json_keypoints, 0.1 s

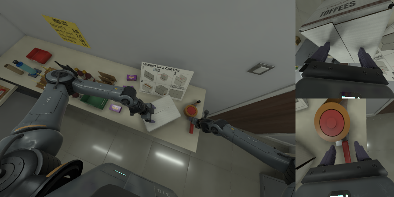R 470 -300 68, 34 3 -94, 8 -100 0, 59. L 364 34 211, 14 -45 -88, 96 29 0, 90. Base. Camera 213 19 901, 34 12 -93, 34 -94 0
{"right": {"points": [429.4, -303.7, 180.8, 467.2, -260.9, 68.1, 473.3, -339.6, 67.9]}, "left": {"points": [347.8, 88.1, 316.4, 417.0, 49.5, 210.9, 311.8, 17.9, 210.6]}, "base": [0.0, 0.0, 0.000]}

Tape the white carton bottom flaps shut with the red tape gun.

{"right": {"points": [429.1, -304.0, 181.2, 467.0, -260.4, 68.6, 473.0, -340.5, 68.3]}, "left": {"points": [347.4, 87.9, 311.0, 415.8, 49.5, 204.9, 310.5, 18.9, 204.7]}, "base": [-0.2, 0.0, 0.000]}
